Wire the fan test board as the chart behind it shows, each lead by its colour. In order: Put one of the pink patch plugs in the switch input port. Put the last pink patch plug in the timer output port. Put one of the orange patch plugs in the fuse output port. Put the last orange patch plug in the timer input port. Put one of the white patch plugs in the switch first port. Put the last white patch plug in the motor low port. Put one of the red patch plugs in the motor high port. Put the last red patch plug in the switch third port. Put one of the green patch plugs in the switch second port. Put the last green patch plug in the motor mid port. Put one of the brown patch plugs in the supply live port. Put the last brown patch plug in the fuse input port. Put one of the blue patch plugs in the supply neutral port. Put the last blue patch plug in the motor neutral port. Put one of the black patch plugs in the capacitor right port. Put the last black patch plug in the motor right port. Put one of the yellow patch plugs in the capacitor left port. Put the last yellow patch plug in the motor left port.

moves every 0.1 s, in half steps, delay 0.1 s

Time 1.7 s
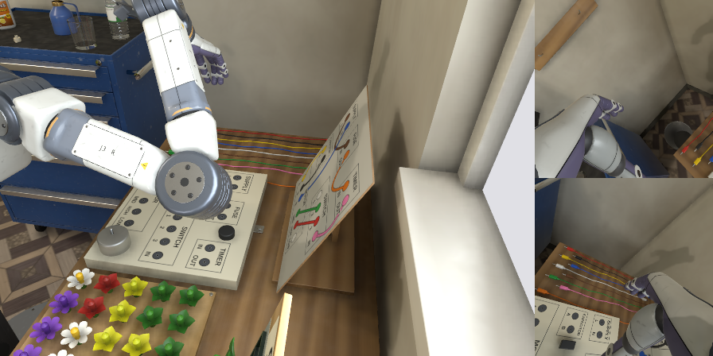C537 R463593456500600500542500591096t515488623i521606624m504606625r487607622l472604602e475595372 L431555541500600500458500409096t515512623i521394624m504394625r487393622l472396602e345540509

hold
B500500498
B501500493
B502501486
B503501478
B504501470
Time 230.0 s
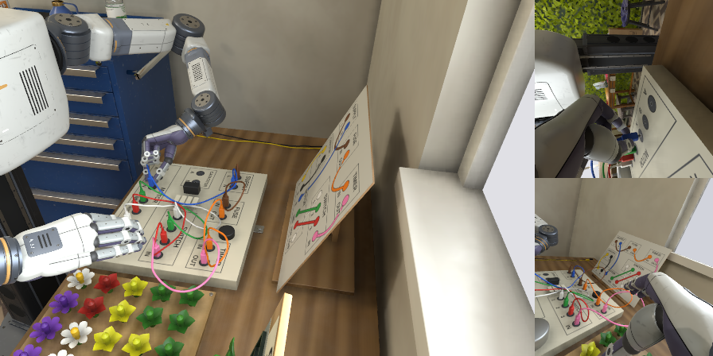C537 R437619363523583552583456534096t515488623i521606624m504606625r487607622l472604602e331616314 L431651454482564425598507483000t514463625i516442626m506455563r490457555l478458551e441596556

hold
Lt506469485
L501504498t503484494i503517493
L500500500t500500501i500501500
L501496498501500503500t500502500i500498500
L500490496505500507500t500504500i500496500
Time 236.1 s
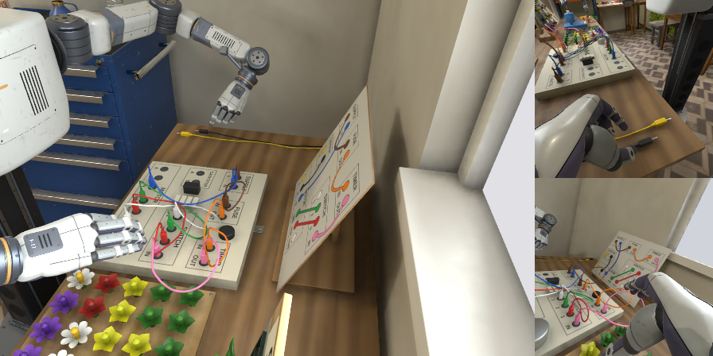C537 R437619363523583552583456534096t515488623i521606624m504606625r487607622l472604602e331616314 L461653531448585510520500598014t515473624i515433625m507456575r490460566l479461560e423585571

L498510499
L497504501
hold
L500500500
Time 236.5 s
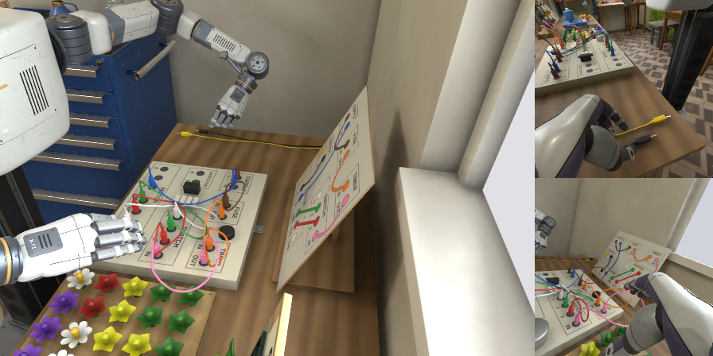C537 R437619363523583552583456534096t515488623i521606624m504606625r487607622l472604602e331616314 L460655531447584510520500598014t515473624i515433625m507456575r490460566l479461560e424585571

hold
L497502501501500503500
L492506502501498507500
L485514503502498513500
L476524505505498519500
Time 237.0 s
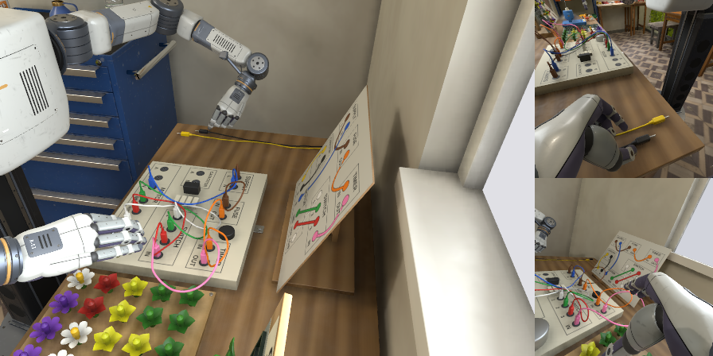C537 R437619363523583552583456534096t515488623i521606624m504606625r487607622l472604602e331616314 L460656531445583510519500598014t515473624i515433625m507456575r490460566l479461560e424585571

L476528505505498519500
L480526503503498515500
L490520501
L495514502
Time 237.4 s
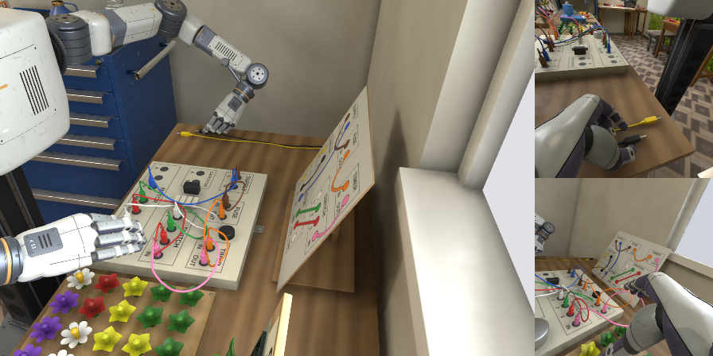C537 R437619363523583552583456534096t515488623i521606624m504606625r487607622l472604602e331616314 L455660532436576512518500598014t515473624i515433625m507456575r490460566l479461560e426587569

L497508501500500500500t500495500i500504500
L500506500
L500506500t500495500i500505500
Lt499495500i500505500
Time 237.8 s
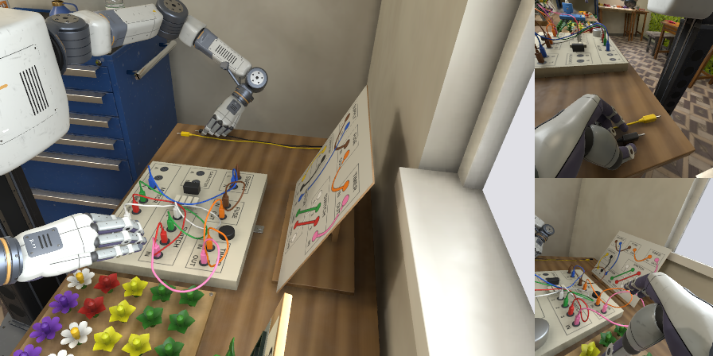C537 R437619363523583552583456534096t515488623i521606624m504606625r487607622l472604602e331616314 L454662532435575512518500598009t515470625i515435625m507456575r490460566l479461560e427587569

L500504500t499495500i501505500
Lt499494500i501505500
Lt499494499i501505500
Lt498495499
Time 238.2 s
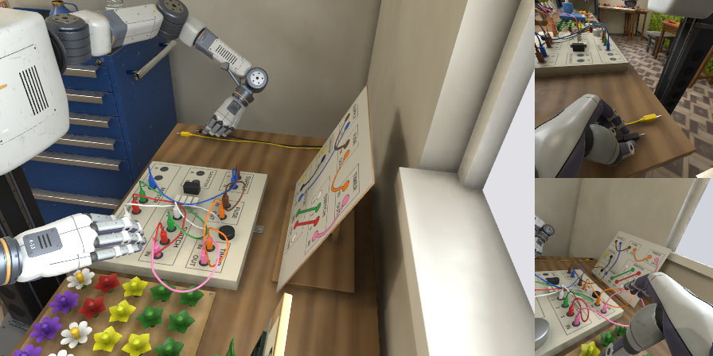C537 R437619363523583552583456534096t515488623i521606624m504606625r487607622l472604602e331616314 L454662532435575512518500598003t517466625i516441626m507456575r490460566l479461560e427587569

Lt499491497i501507497m500500499r500500499l500500499
Lt499483494i502515494m500500497r500500497l500500497
L500498500t501474488i504524488l501500497
L503488499500500496500t502470485i506529485m500500497r500500497
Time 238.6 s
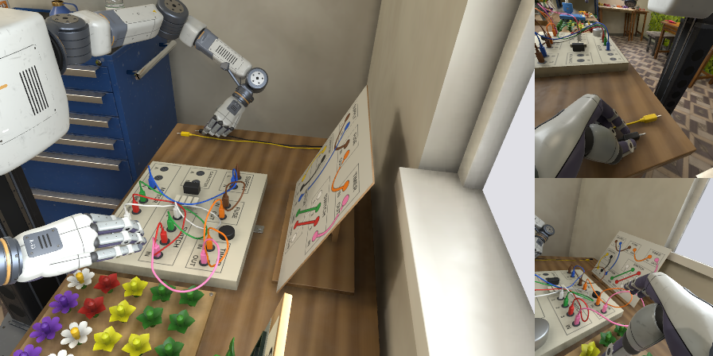C537 R437619363523583552583456534096t515488623i521606624m504606625r487607622l472604602e331616314 L454663532435575512518500598000t517464625i516442625m507456573r490460565l479461559e427587569

L507468499498500487500t502474488i505526487m500500497r500500497l501499497
L508448498496500479500t501482493i503519492m500500497
L503422499493500471500t500487496i502514495m500500497r500500497l500500498
L490406501494500462500m500500497r500500497l500500498
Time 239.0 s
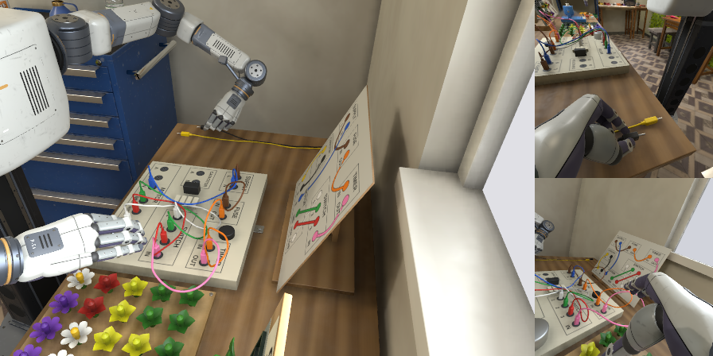C537 R437619363523583552583456534096t515488623i521606624m504606625r487607622l472604602e331616314 L456657532441580511518500598000t517463624i516442625m507456570r490460561l479460555e423585571

L467394506492500457500m500500497l500500498
L445388513491500454500m500500497r500499497l500499498e356504541
L428388514491500454500t501484494i503515494m500500497e347518531
L418388516490500453500t501481493i503518493m500500497l500499499e347534515
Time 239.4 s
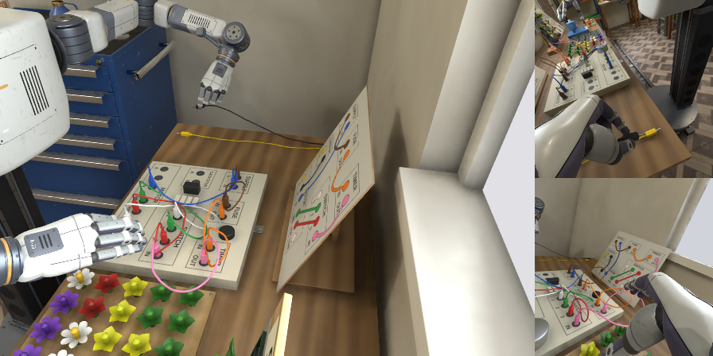C537 R437619363523583552583456534096t515488623i521606624m504606625r487607622l472604602e331616314 L451637533467594506518500598000t516464625i516442625m507456566r490460558l479460553e400583580

Re501506503 L416392515491500454500t502478492i504521491m500499498r500499499l500499499
L418398511490502456500t503476490i505524489
L431414496490510460500t503473488i505527487r500499499
L453432474488520461500t503471486i506529485r499499499
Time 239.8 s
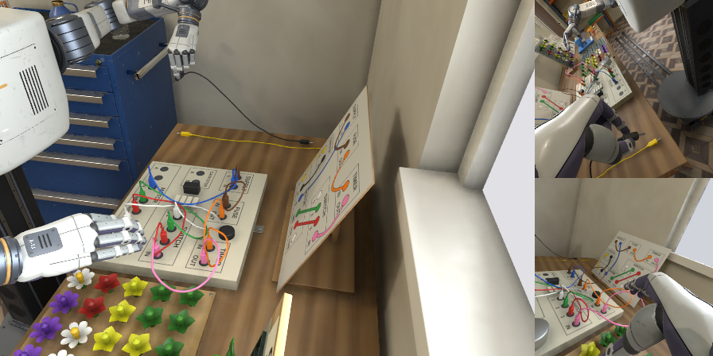C537 R437619363523583552583456534096t515488623i521606624m504606625r487607622l472604602e331617315 L436615536501600500518500598000t516463624i516442625m507455563r490458557l478459551e371591581

L486460444486536467500
L512486417484548471500
L534508395482556474500r500499500
L544518385481560476500
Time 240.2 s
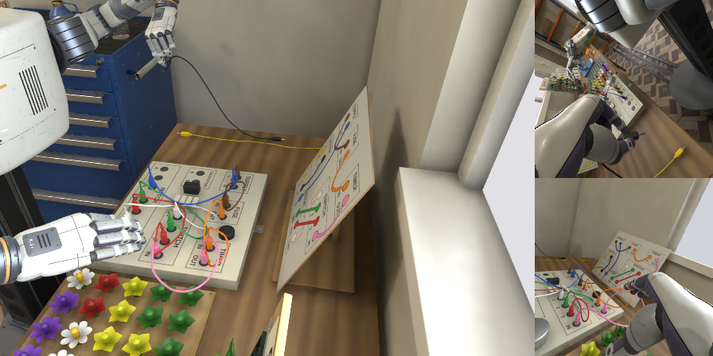C537 R437619363523583552583456534096t515488623i521606624m504606625r487607622l472604602e331617315 L432605525524596488539501592000t517463624i516442625m507455563r490458556l478459551e368596580

L548522382480560478500
L549524381479558477500
L550524379475556479500
L550524379472552480500
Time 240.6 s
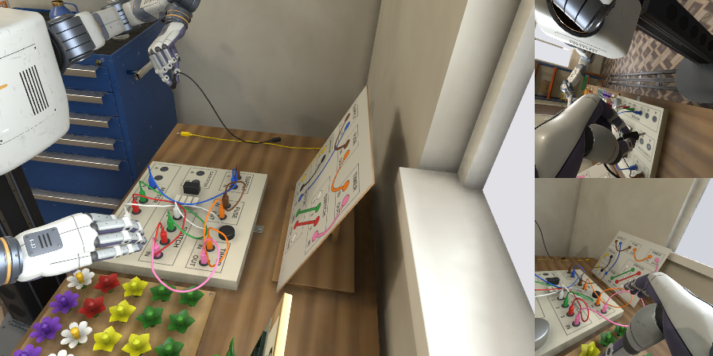C537 R437619363523583552583456534096t515488623i521606624m504606625r487607622l472604602e331617315 L441609501530588464574502568000t517463624i516442625m507455563r490457556l478459551e389590582

L550526381471550482500
L552528382471548482500
L548534394472540484500
L540546408476532486500
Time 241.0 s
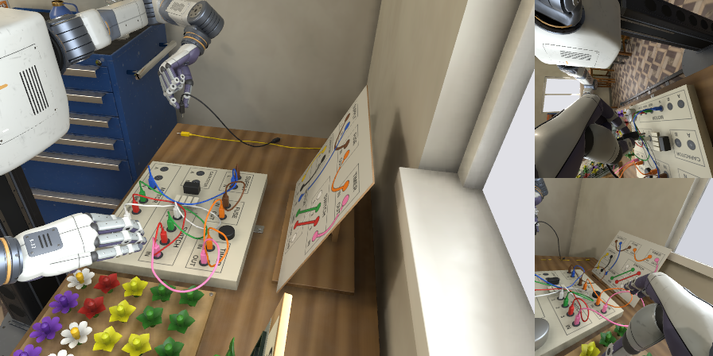C537 R437619363523583551583456534096t515488623i521606624m504606625r487607622l472604602e331617315 L450613475523576439593501537000t517463624i516442625m507455563r490457556l478459551e415581575

L530566434482524492500e574492454
L519580458490516494500e556502462
L511592481495506497500e531512478
L503596495e519520486
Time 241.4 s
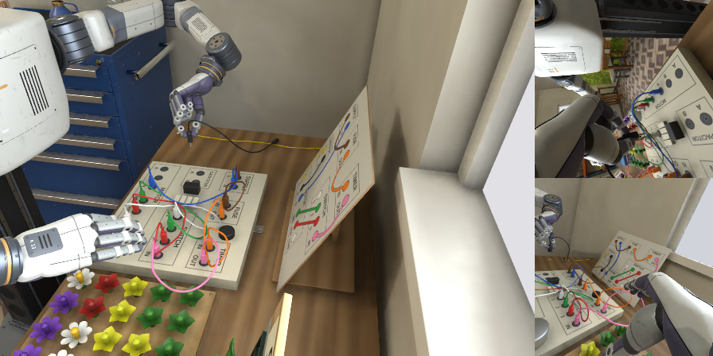C537 R437619363522583552583456534096t515488623i521606624m504606625r487607622l472604602e331617315 L456625460515566426598499519000t517463624i516442625m507455563r490457556l478459551e432578565

L501586503
L499570502
L500548500t502475489i505527487e506520494
L500528500t502483494i504520492m500500499r500500499l500499499e502518497
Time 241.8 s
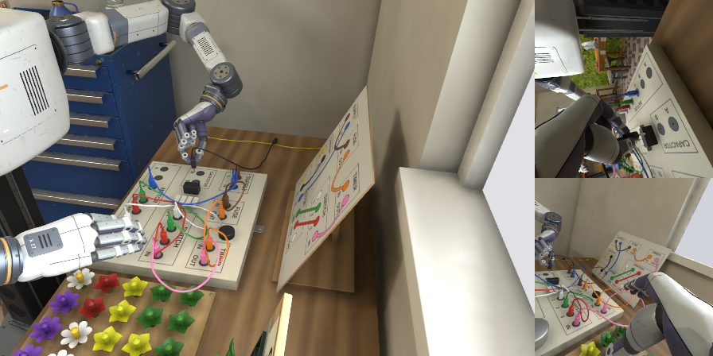C537 R437619363523583552583456534096t515488623i521606624m504606625r487607622l472604602e331617315 L457642459515565425598499518000t517463624i516442625m507455563r490457556l478459551e435582563

L500512500t501488496i503515494e500510500
Li500515494
hold
Lt502486495
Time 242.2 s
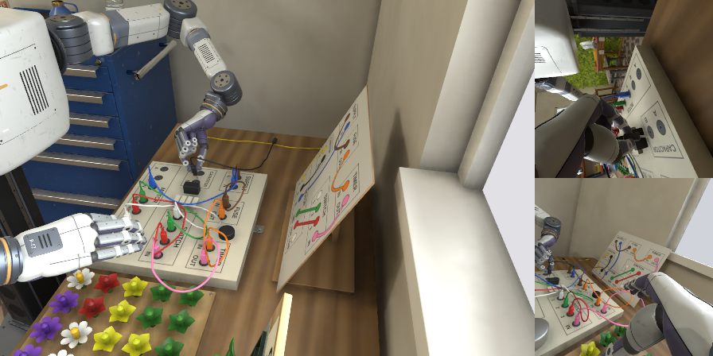C537 R437619363523583552583456534096t515488623i521606624m504606625r487607622l472604602e331617315 L457646459515565425598499518000t516464624i518442625m507455562r490457555l478458550e436585562

hold
hold
hold
L502506501496500503500
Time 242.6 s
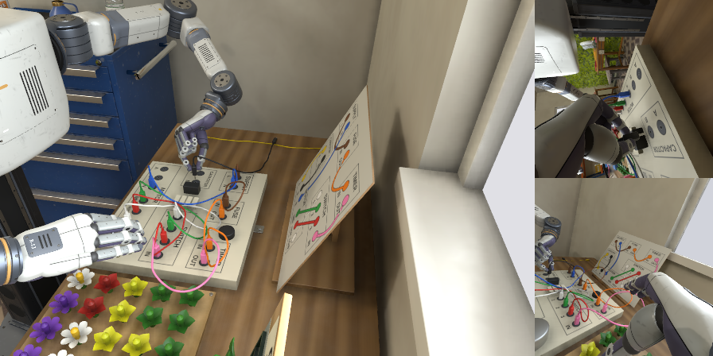C537 R437619363523583552583456534096t515488623i521606624m504606625r487607622l472604602e331617315 L457646459515565425598499518000t517464624i516443625m507455562r490457555l478458550e436585562

L502512501491500504500
L501514503
L500512500e497514501
L500510500500502500500e501512498
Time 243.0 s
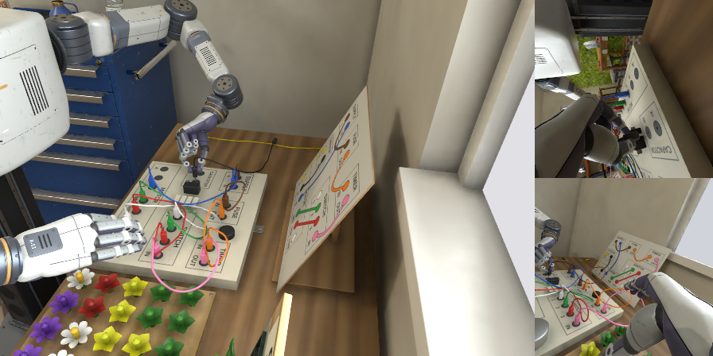C537 R437619363523583552583456534096t515488623i521606624m504606625r487607622l472604602e331617315 L457648459514562423598501518000t517464624i516443625m507455562r490457555l478458550e436586562

L500510500e502514497
L500506500500500500500
hold
hold
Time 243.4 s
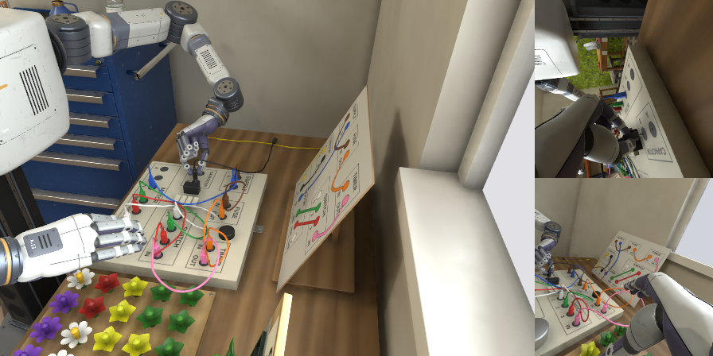C537 R437619363523583552583456534096t515488623i521606624m504606625r487607622l472604602e331617315 L457650459513562423598501518000t517464624i516443625m507455562r490457555l478458550e435589562

hold
L500506500501500503500
L503510499500500504500
L503512499497500510500t503485495i503515494l501500501e507514492
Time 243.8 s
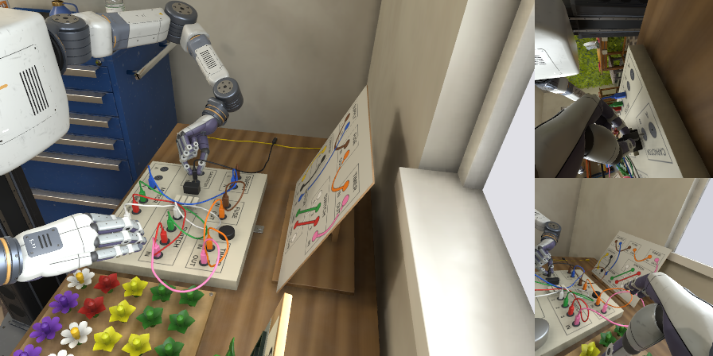C537 R437619363523583552583456534096t515488623i521606624m504606625r487607622l472604602e331617315 L457650460513562423598502518000t516464624i516443625m507455562r490457555l478458550e435589562

L503512499497500514500t503482493i503518492e507518492
L503512502497500517500t504478492i504521491e508520491
L502512501497500517500t505475490i505523489e508518491
L501510498499500511500t505473488i505526487e503516495
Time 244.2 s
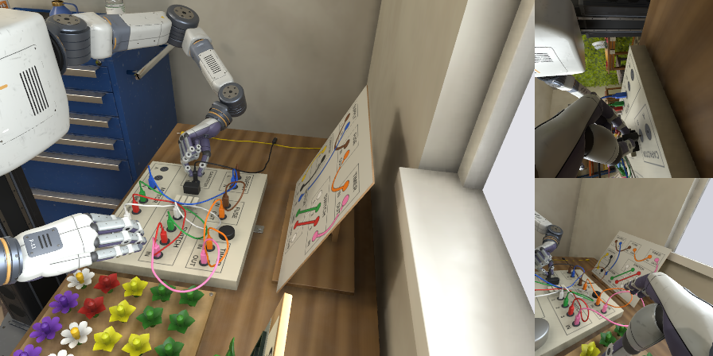C537 R437619363523583552583456534096t515488623i521606624m504606625r487607622l472604602e331617315 L457652460508562422598510518000t515464624i516443625m507455562r490457555l478458551e437591561

Lt506470486i506528485e502510497
hold
Lt508471487
hold
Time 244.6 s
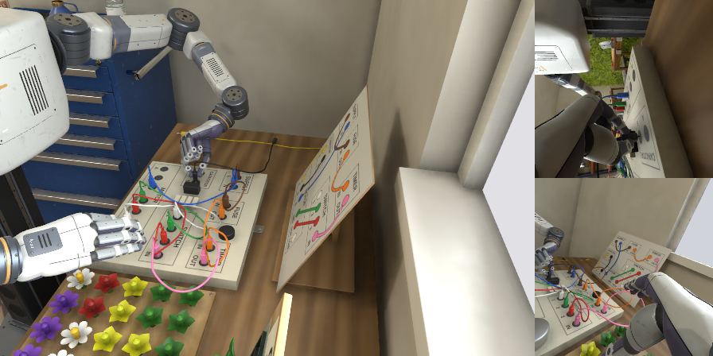C537 R437619363523583552583456534096t515488623i521606624m504606625r487607622l472604602e331617315 L457652460505561421597515518000t514463624i516443625m507455562r490457555l478458551e437593560

L500506500t504485495i503515494
L500502500t499500500i500500501
L501496498502502501500t500502500i500498500
L500488496505502503500t500504500i499497500e501506498
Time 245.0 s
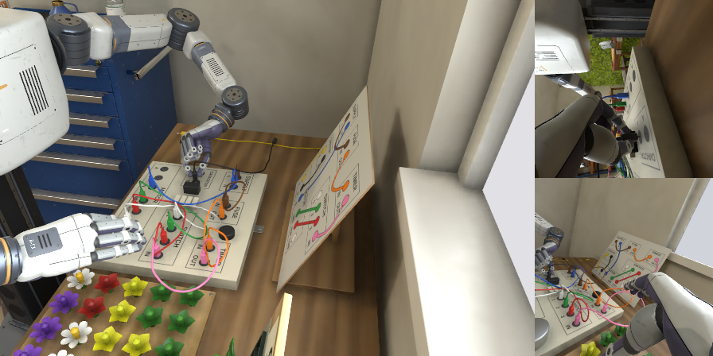C537 R437619363523583552583456534096t515488623i521606624m504606625r487607622l472604602e331617315 L457652460505561421597515518001t513464624i516441626m507455562r490457555l478458551e437593561

L502480492510502503500
L499478493511502504500
L501480494510502503500t502495499i501504499m499501512r500503510l501503509
L502488497507500504500t502487497i502512497m499501510r500502508l501503507
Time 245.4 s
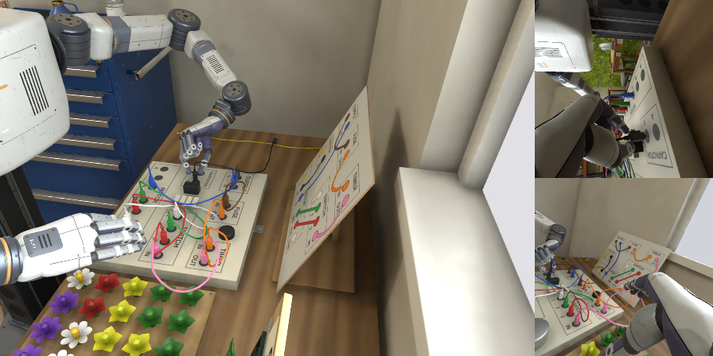C537 R437619363523583552583456534096t515488623i521606624m504606625r487607622l472604602e331617315 L457648459502566425597516517006t514467624i515439625m507455562r490457556l478458551e438593560

L501494498505500503500t501497499i500503499m499501509r500501508l500502507
L501500498t501493498i501507498m500500501r500500501l500500501
L500502500t502486495i502514495m500500497r500500497l500500497
L500504500t502483494i503516494r500500497l501500497
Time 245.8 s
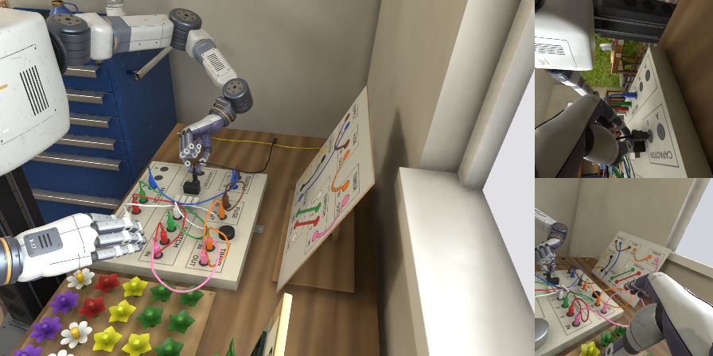C537 R437619363523583552583456534096t515488623i521606624m504606625r487607622l472604602e331617315 L457647458501569427597517518000t515462623i516445624m506457572r490460564l479461559e439593559

L502506501m500500497r500500497l501499497
L502506501t502484494i503516493m500500497r500500497l501499498
L502508501m500500497l500500498
L502512501t502484494m500500497r500499497l500500498
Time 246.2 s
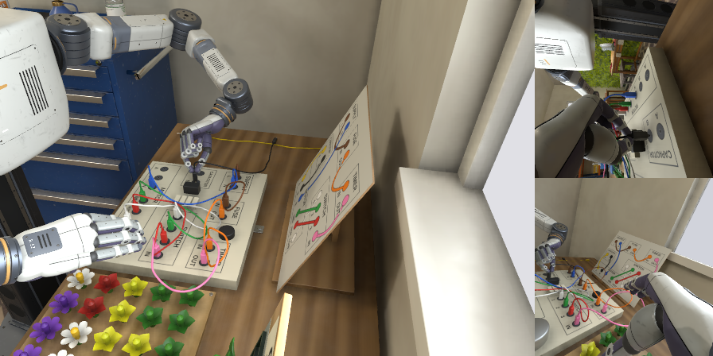C537 R437619363523583552583456534096t515488623i521606624m504606625r487607622l472604602e331617315 L457648458501568427597517517000t515460623i518445625m506456568r490459560l479460555e439593559

L503514502m500500497l500500498
L503518504
L503518504m500499498r500499498l500499498
L503520502
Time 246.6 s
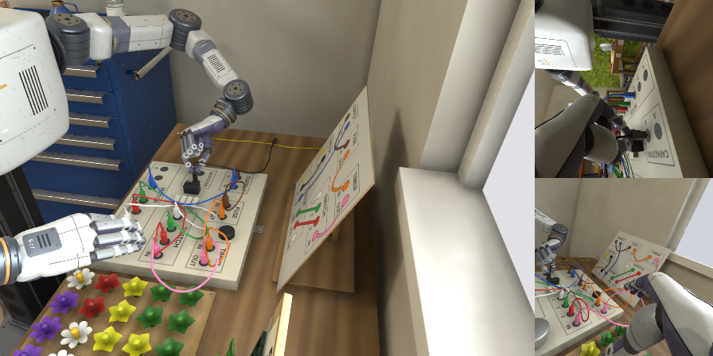C537 R437619363523583552583456534096t515488623i521606624m504606625r487607622l472604602e331617315 L457649459501568427597517517000t513459623i518444625m506456565r490459558l479460552e439593559

L505516503
L504514505
L505516503
hold
L503516502
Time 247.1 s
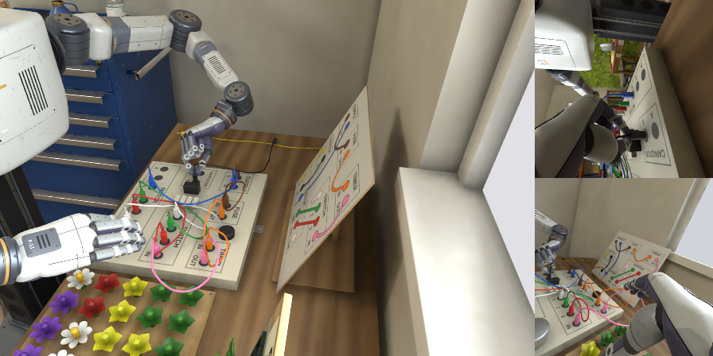C537 R437619363523583552583456534096t515488623i521606624m504606625r487607622l472604602e331617315 L458649459501568427597518517000t512458622i517443625m506455564r490458556l478459551e439594558

L502516501
L501516503
L501516503
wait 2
L501514503t505488496i502516494r499499500
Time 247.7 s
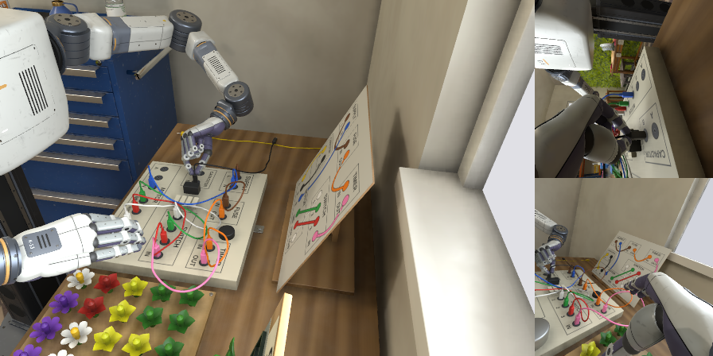C537 R437619363523583552583456534096t515488623i521606624m504606625r487607622l472604602e331617315 L457649459501568427597518517000t512458622i517443625m506455564r490458556l478459551e439594558

L501512503t504498499i500507497m500500502r499500503l501501503
L501506503t503508501i498496500m500501508r500502508l501502507
L501498503t503511502i499493501m500503507
L502482505504500500500t503515502i499489501m500501507r500501503
L501464507509500500500m500499504r500500502l500500502
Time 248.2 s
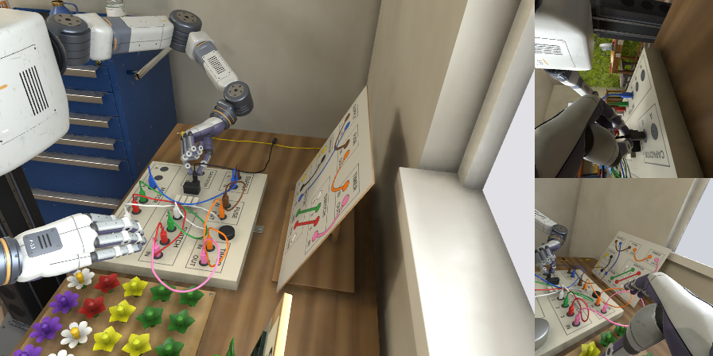C537 R437619363523583552583456534096t515488623i521606624m504606625r487607622l472604602e331617315 L458650459501569427597517518002t514465623i516440625m506457570r490460563l479461557e439594559

L499448511519500499500t500504500i499496500m500500502r500500502
L499440513531502499500i499500500m500500501
L509436517543504497500i500501500l500500501e519458486
L521438521554508494500r500500501e536452468
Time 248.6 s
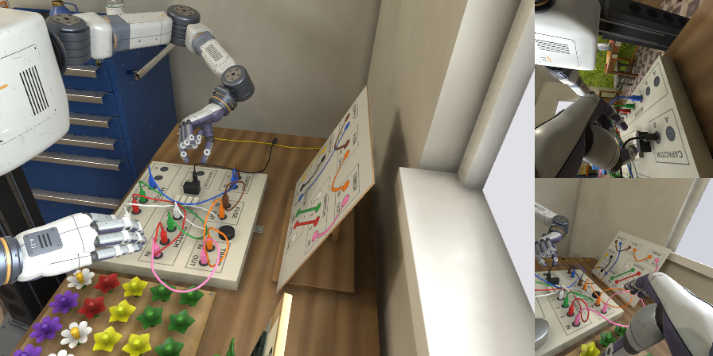C537 R437619363523583552583456534096t515488623i521606624m504606625r487607622l472604602e331617315 L457640462501577436597515519014t515474624i515432626m506457574r490460565l479461559e439589559

L542450531558520487500e551454450
Re501502498 L561466543559530480500e556458437
L578482562557542477500e550462436
L583494581555550476500e537466445
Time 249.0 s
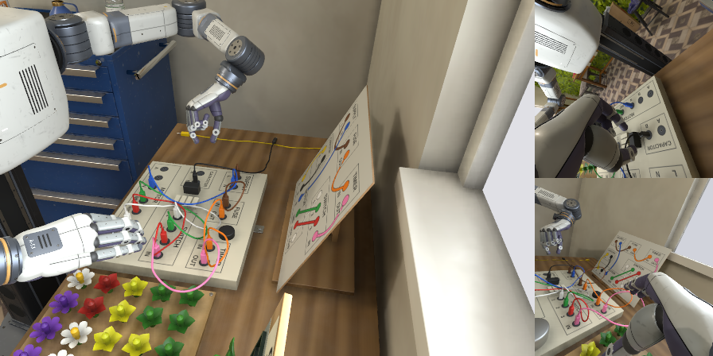C537 R437619363523583552583456534096t515488623i521606624m504606625r487607622l472604602e331616315 L465631469503595470600500510014t515474624i515433626m506457574r490460566l478461560e447580551

L578504594554554477500e526466457
L570510601557554479500e519454462
L563520600560552483500e517438457
L564536595562548487500e518456455
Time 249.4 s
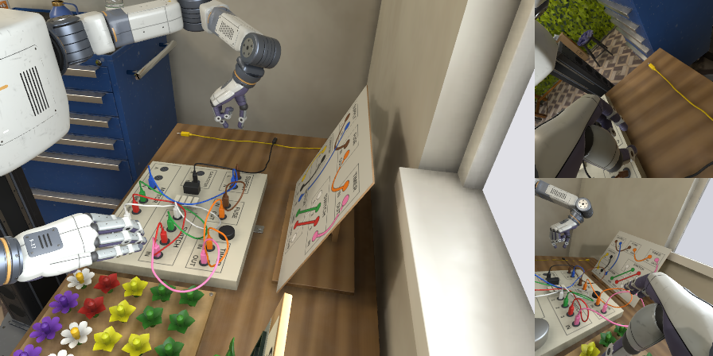C537 R437619363523583552583456534096t515488623i521606624m504606625r487607622l472604602e331616314 L481631488515599504595487472014t515474624i515433626m506457574r490460566l478461560e453572541

L558552581559538489500e523492455
L549566564549528491500e522516460
L534568546535520494500
L522560531521512496500
